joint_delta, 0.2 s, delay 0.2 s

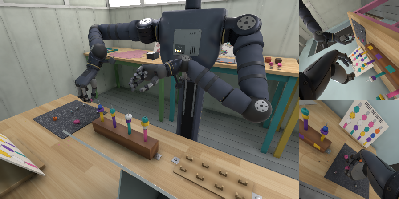R joints 65 88 -80 134 -135 61 -114, 429 -345 81, 0 0 -100, 99 -12 0, 8, tips 15 35 124, 23 58 125, 6 58 125, -10 40 59, -21 40 53. L joints 42 18 -78 135 -12 -68 -26, 408 -98 169, 96 -11 -26, 12 99 0, 28, tips 15 -25 124, 24 -69 126, 6 -68 125, -10 -40 66, -21 -39 60. Torso joints 709. Base. Camera 885 204 407, -79 -41 -46, -45 89 -3

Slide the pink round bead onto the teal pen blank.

R627370517516582677542492t500508498i499496499m500495498r500501497l500501498 L499501500500499502501500t500500500i500500500m500500500r500500500l500500500 B500500500
